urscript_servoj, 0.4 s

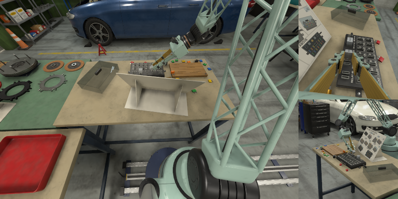R joints 10 34 113 57 61 38, 710 129 106, -1 74 -67, 100 1 0, 27. Torso joints 24. Camera 52 207 583, 58 -3 -82, -4 -100 0
servoj([0.1759, 0.5958, 1.9764, 0.9904, 1.0573, 0.6569])
rq_move(216)
set_torso([0.024])

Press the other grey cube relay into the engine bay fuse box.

servoj([0.1775, 0.6016, 1.9824, 1.0000, 1.0511, 0.6416])
rq_move(224)
